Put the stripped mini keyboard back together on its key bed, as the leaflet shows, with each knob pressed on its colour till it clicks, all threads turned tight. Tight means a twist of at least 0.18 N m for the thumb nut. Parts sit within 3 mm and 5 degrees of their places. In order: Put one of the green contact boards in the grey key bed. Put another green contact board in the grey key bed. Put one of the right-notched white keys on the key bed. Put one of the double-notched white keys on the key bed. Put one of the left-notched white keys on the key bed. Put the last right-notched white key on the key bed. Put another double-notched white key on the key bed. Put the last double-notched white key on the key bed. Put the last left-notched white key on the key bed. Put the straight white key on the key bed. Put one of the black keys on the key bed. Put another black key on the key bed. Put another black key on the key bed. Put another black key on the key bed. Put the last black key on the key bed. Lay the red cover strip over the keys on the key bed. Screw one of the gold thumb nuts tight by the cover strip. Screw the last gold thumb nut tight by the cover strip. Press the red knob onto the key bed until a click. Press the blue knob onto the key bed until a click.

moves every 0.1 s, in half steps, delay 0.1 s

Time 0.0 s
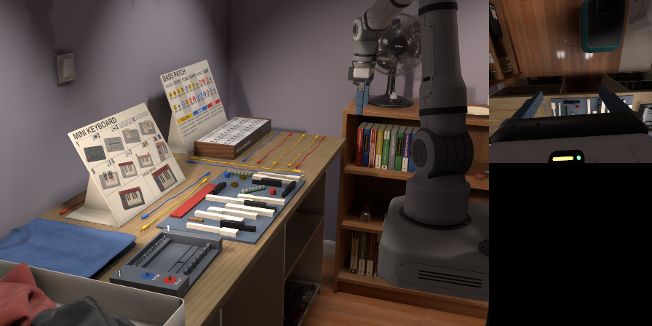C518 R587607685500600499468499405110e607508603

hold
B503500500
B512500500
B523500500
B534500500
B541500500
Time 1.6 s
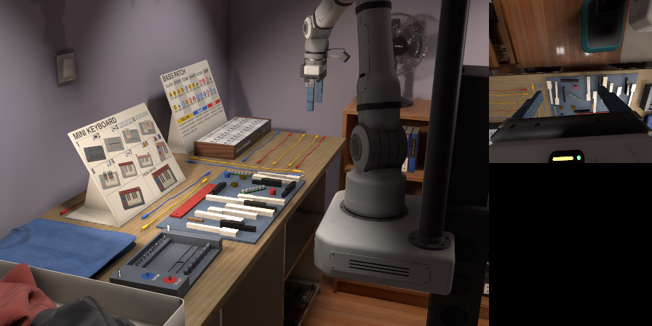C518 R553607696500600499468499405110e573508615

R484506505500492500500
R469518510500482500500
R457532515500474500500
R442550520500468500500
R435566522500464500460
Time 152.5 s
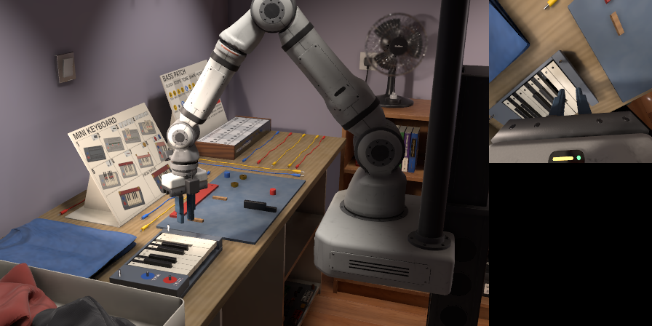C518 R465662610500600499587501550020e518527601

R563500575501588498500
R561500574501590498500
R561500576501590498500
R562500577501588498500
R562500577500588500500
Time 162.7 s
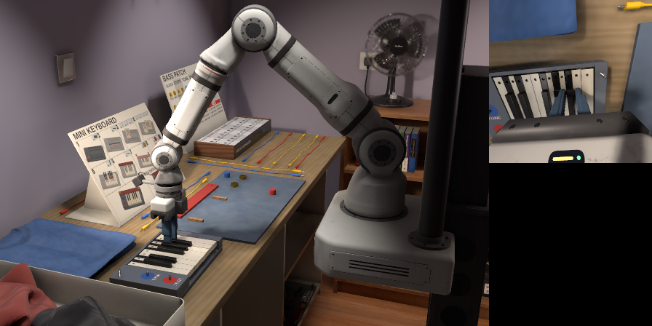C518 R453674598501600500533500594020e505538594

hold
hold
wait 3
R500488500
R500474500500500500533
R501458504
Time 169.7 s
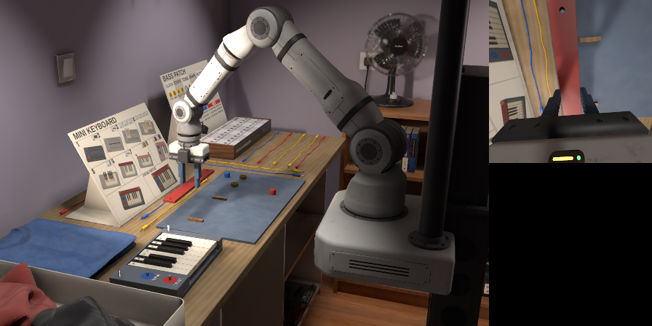C518 R458662665501600500594500465037e515538628

R477498365
R477500363
R477498363497498501500
R477500365
R477498365
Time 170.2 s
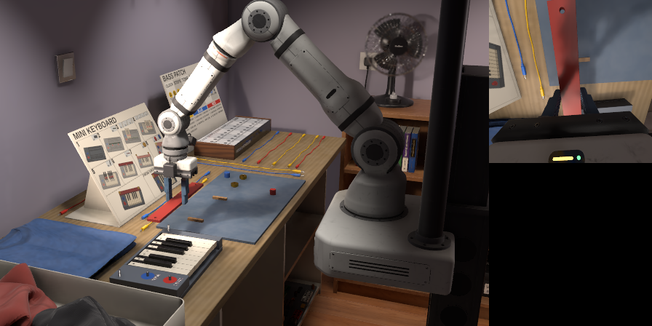C518 R452662631500600500594500467037e511534609

R475498364
R477498363498498499500
R478500368
R479502378
R481502396
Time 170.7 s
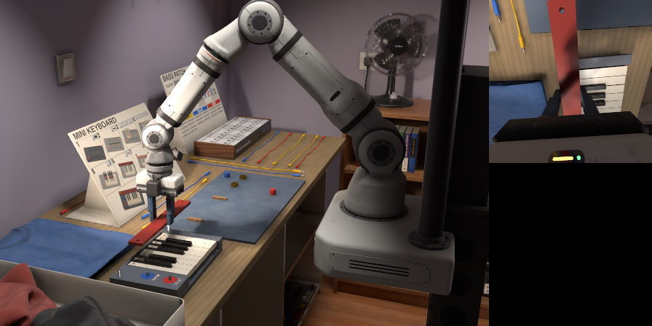C518 R446662597501600500595499468037e508535592

R486510425
R492518455
R496522480
R498518493
R500510500
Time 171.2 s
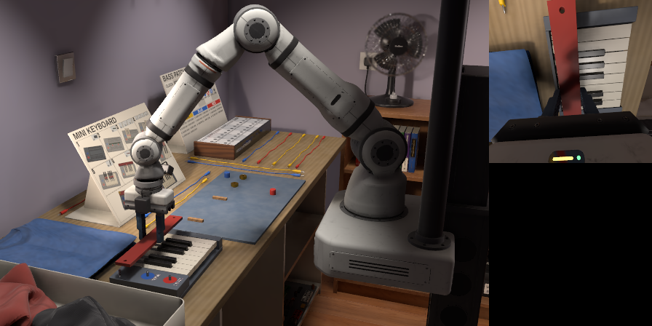C518 R443666583501600500595499468037e505538586

hold
hold
hold
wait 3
R493500502
R485502506
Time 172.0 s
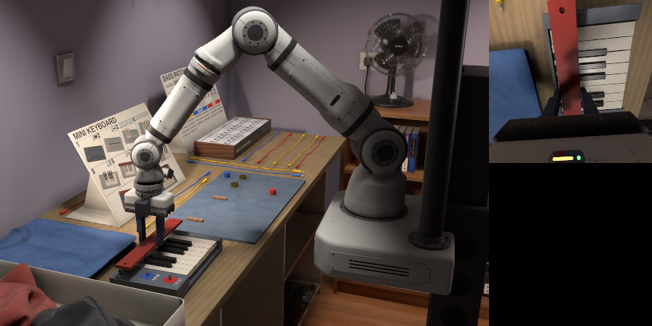C518 R443667583501600500595499468037e504538586

R481502506
R481502506
R488502504
R495504502
R500506500
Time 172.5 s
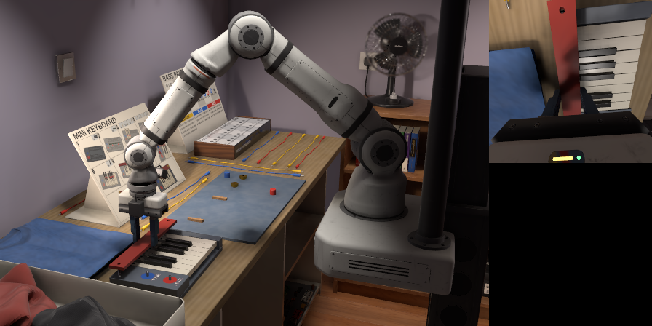C518 R439668584501600500595499468037e502541587

R500506500
R500510500
R500510500
R502514501
R502516501
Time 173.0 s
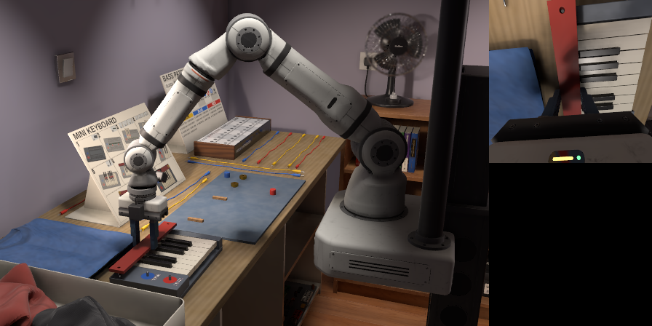C518 R439671584501600500595499468037e501542587

R500516500
R500512500
hold
hold
hold
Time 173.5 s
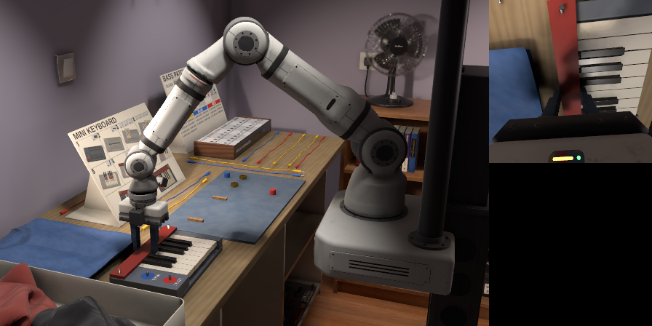C518 R439673584501600500595499468037e500544586

R501500498500500500510
R501500498500498500503
hold
hold
hold
hold
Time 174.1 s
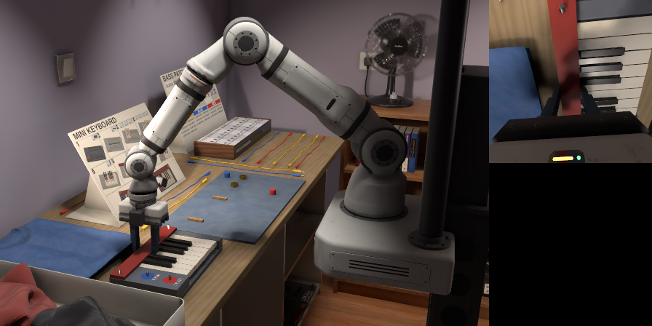C518 R439673584501600500595499469040e500544586

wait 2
R500488500
R501474503500500500495
R502458505
R506452513
R512458534
R524470559
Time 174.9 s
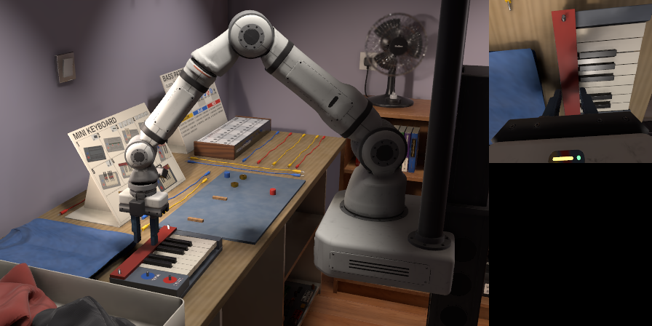C518 R440665586501600500595500469035e505538588

R534484590500498500500
R543494614500496500500
R549500627500496500500
R550500630500496500500
R550500630500496500500
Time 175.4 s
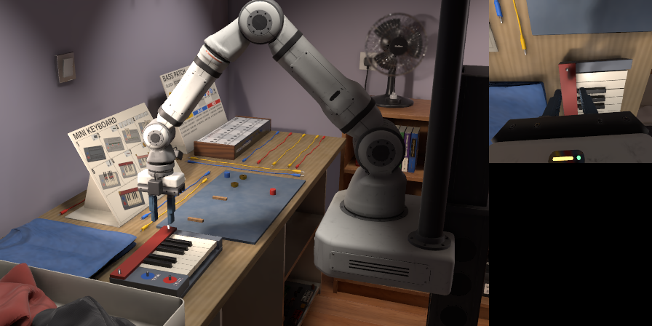C518 R451662615500600499596500471035e511533603

R550500631503496499500
R549500633503496499500
R550500631502496501500
R552500632502496501500
R552498632503496499500
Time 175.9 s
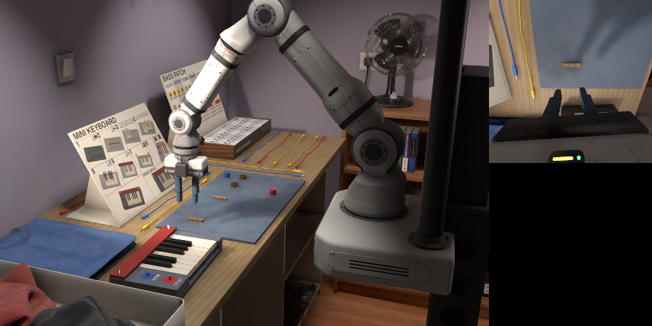C518 R464662648500600500597500475035e518532621

R550498631501496498500
R550500631500496500500
R552500630502496501500
R550500630503496499500
R550498631503496499500
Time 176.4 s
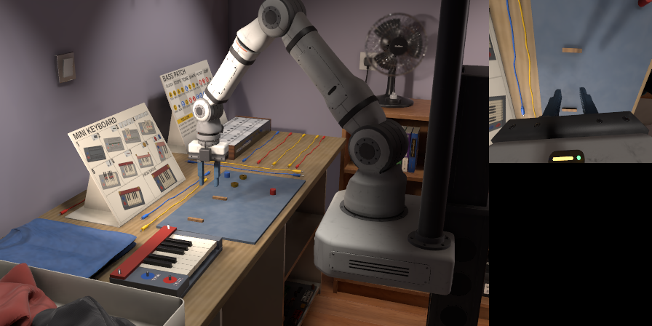C518 R476662678500600500598500478035e525536638

R550502631
R549510627502496501500
R546524618
R537538595500496500500
R526546570
